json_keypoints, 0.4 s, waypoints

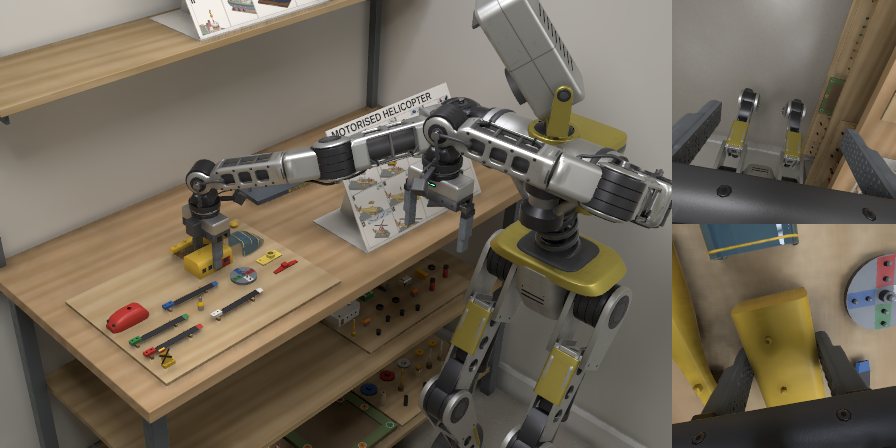R 496 -555 32, 0 0 -100, 0 100 0, 55. L 403 2 322, 0 0 -100, 0 -100 0, 110. Base. Camera 1505 817 1200, -61 -59 -54, -70 71 2
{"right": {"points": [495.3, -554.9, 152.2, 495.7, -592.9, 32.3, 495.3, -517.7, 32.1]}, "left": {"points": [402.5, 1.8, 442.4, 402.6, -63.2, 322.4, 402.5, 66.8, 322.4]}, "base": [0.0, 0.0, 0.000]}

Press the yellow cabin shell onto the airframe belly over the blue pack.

{"right": {"points": [494.6, -554.3, 179.6, 495.1, -587.4, 59.7, 494.8, -522.2, 59.4]}, "base": [0.1, 0.0, 0.000]}
